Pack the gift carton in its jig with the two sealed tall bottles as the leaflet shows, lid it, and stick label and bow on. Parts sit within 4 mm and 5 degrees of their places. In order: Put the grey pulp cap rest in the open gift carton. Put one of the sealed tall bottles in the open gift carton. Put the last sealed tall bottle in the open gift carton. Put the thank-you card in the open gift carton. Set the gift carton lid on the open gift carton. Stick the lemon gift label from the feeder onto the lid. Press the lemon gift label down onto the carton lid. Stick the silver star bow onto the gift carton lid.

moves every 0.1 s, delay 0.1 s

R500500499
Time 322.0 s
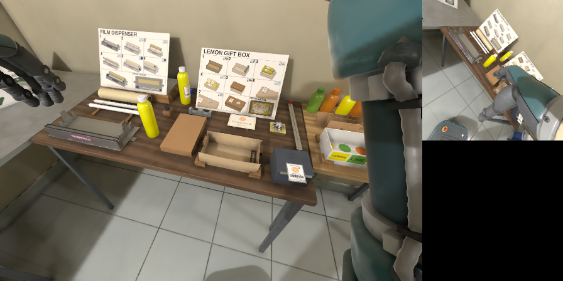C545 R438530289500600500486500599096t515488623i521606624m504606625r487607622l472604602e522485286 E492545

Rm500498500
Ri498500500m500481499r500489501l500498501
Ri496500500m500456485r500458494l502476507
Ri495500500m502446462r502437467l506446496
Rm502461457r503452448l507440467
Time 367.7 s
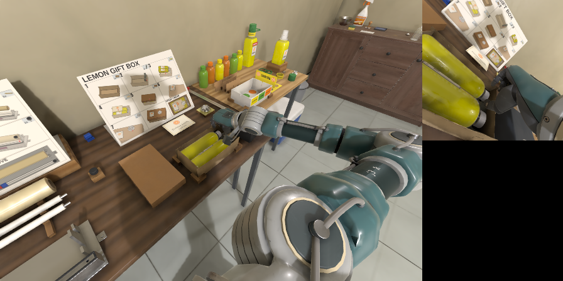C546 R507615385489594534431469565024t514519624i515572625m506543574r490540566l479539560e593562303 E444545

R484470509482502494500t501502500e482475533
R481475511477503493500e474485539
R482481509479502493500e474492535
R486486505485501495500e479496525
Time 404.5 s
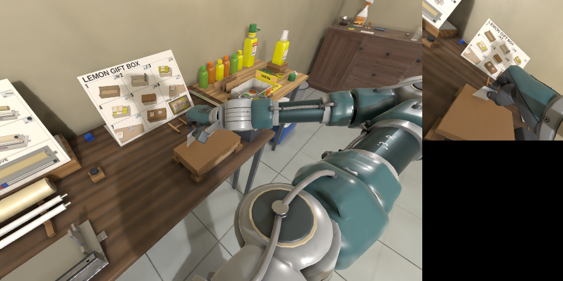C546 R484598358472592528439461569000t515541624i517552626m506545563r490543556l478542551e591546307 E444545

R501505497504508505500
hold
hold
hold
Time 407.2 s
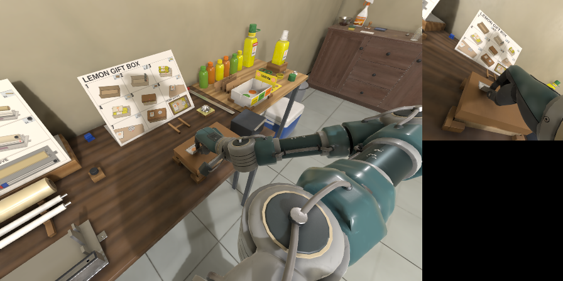C546 R489614353470589533448455573000t516541624i517552626m506545563r490543556l478542551e593552305 E444545

R499506500
R499504500
R500504499
hold
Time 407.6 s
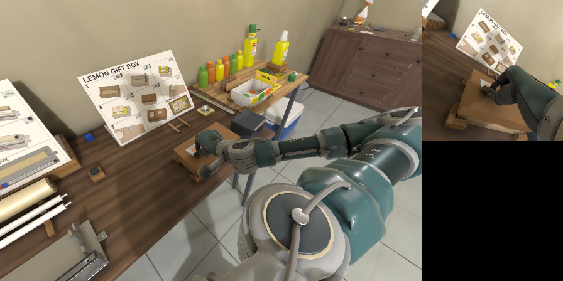C546 R489615353469589533448455573000t516543623i517553626m506545563r490543556l478542551e592553306 E444545

Rt501505498i501491497
R499502500
Rt501503499i501493498
R498501502497501497500t501501500i501498500
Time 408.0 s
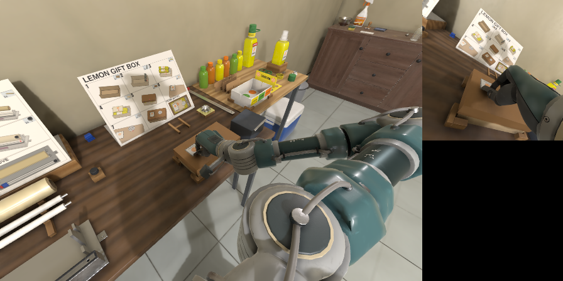C546 R489615353469589533448455573000t516543623i516553626m506545563r490543556l478542551e592553306 E444545

R497499504494501494500t500499500i500501500
R495499505491500491500i500501500
R495499505490500490500t500499500i500503500
R495500505490500490500t500499500i500505500
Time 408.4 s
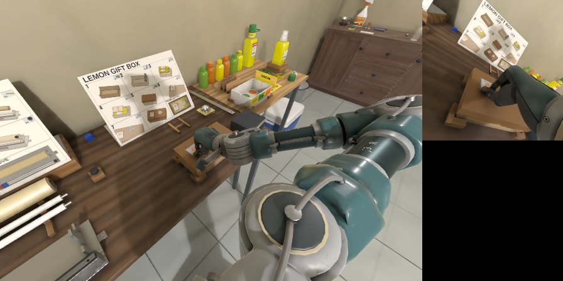C546 R488615354479595523445469577000t516540624i517553626m506545563r490543556l478542551e589548311 E444545

R495500505490500490500t500495500i499510500m500499502r500499501l500499501
R495500505490500489500t499488500i498517498m500499505r500499502
R495501505490500489500t499486500i498512498m500500506r500498506l501498505
R496501503491500490500t498486500i499505499m500497505r500499504l501499503
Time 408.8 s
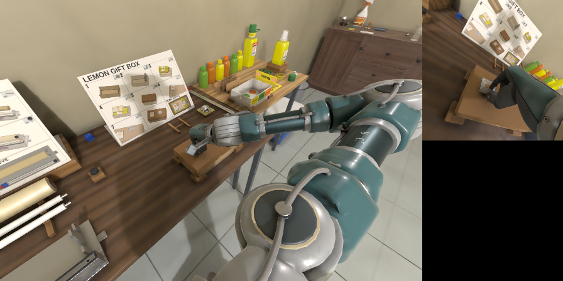C546 R487615356493599509442489580009t516531623i516566625m506544568r490542559l478540553e583545318 E444545

R497501501491500491500t498488501m500498504r500499507l501499505
R498501500492500493500i500498501m500499504r500499505l500499504
R499501500494500494500m500501504r500499503l500499504
Rt500504500i501500500r500500501
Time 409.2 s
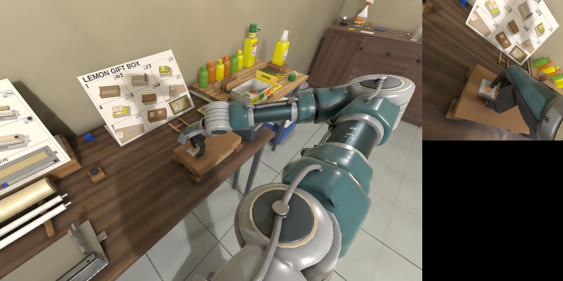C546 R486615356503600498441503581018t515521624i515564625m506542573r490540565l478539559e579546322 E444545

R501501498498500498500t500511499i500497499m500501499r500500498l501501499
R501501498499500499500t500512498i500495498m500500497r500500497l501501497
Rt500509498m500500497
R500501499t499494500i500502500m500500497r500500498l501500498
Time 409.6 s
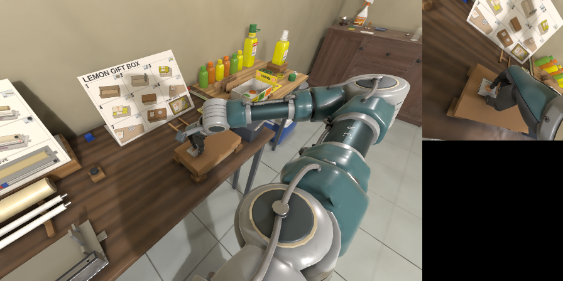C546 R487615356505600496441506581007t516530623i516561623m507543571r490540563l479540557e579546323 E444545

Rt498492501
Rm500500499
Rt498492500i499504501
Rt499492500i499504501
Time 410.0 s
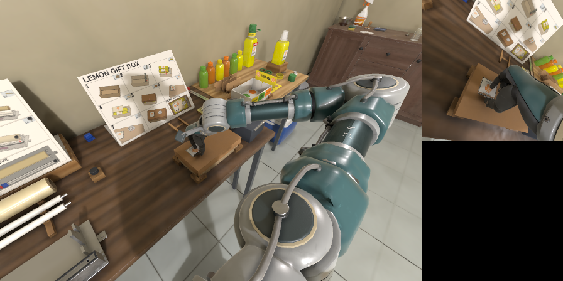C546 R486615356505600496441506581016t515523624i516563624m507543569r490540562l479539556e579546323 E444545

Rt499492500
Rt499492500i499504501
Rt499492500
Rt499492500
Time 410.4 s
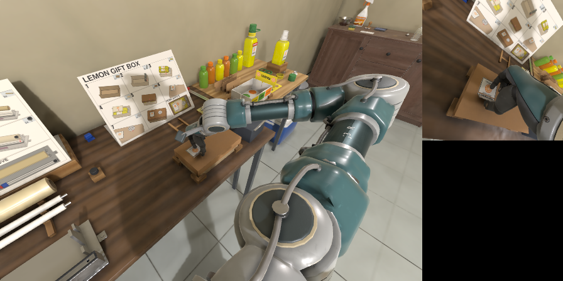C546 R486615356505600497441505581024t514514624i516563623m507543569r490540562l479539556e579546323 E444545

Rt499494500
Rt499496500i500504501
Ri499504501
Rt499498500
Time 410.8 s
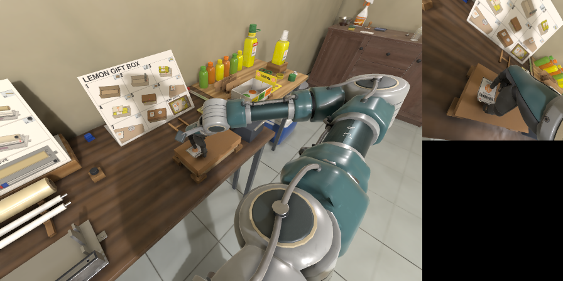C546 R486615356505600496441506581031t513508624i516563624m507543569r490540562l479539556e579546323 E444545

R500500498t499498500
R502496497t499498500
R505491494t499498500i499504501
R510491489i501502501
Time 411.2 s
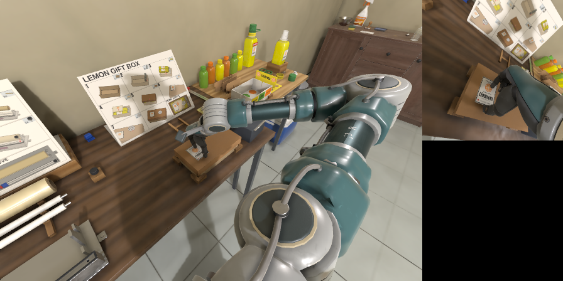C546 R488614355505600496441506581035t512506624i515567625m507543569r490540562l479539556e580546322 E444545

R514495484t499498500i501500500e514496484
R512501486i501498500e513498486
R507504490t499498500i501498500
R502507495t500498500i501499500
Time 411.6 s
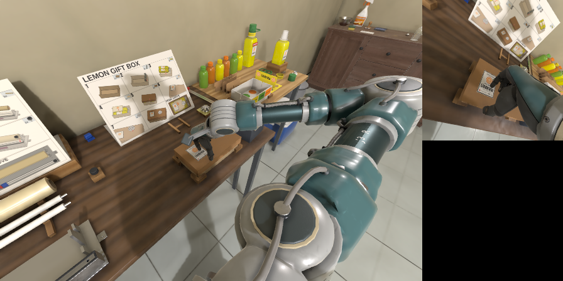C546 R492613350505600497441506581037t511504624i516566625m507543569r490540562l479539556e584544317 E444545

R500507498t500498500
R500505500t500498500i501500500
R500502499
hold
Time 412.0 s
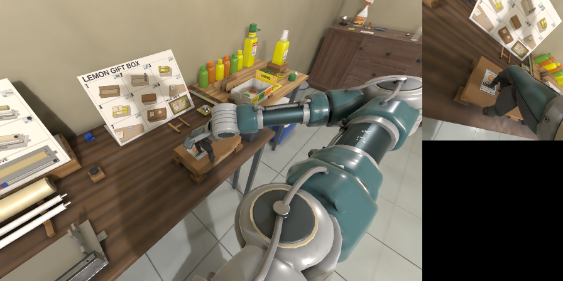C546 R492615350505600497441505581039t510501624i517565625m507543569r490540562l479539556e584544317 E444545

Ri501500501
R500500499t505508500i498520500m500500505r500500502l500500503
R500492499t505505500i497528499
R499483504500501500500i496529498r500500502
R499480520500503500500t501500500i499510499r500500502l500500502
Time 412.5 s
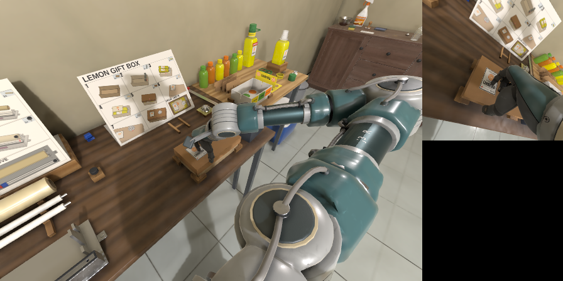C546 R492613350505600497441506581044t515506624i515588625m507543574r490540564l479539558e584544316 E444545

R499483538500505500500i500497501r500500502
R499490553501506501500i501493501
R499497560501507501500
R500501562501508501500
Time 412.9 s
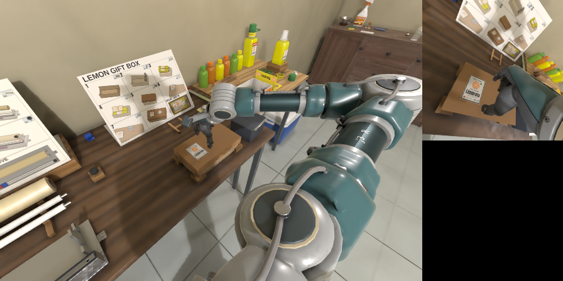C546 R492607367504600497447505585045t515506624i515588625m507543574r490540566l479539560e581545321 E444545

R500503562502508500500
R500505562502508500500
R500506562502508501500
R500507562502508501500
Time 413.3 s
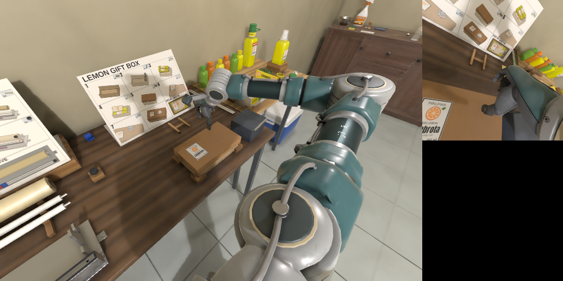C546 R492609393503600497457504590045t515506624i515588625m507543574r490540566l479539560e571549330 E444545

R500508561502508501500
R500509561503508500500
R500510560503508500500
R500511556502508501500e457512520
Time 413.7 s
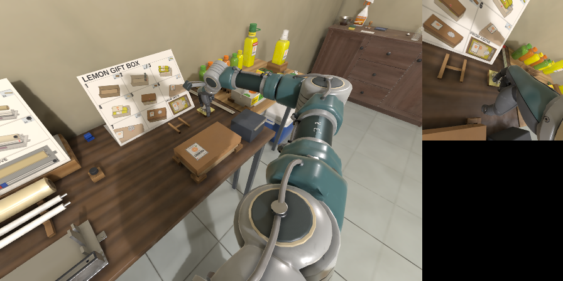C546 R492612418501600498467502594045t515506624i515588625m507543574r490540566l479539560e557555338 E444545

R501511548502507501500e457509518
R500507536503505500500e464509512
R500505524502503500500e472509507
R501503511
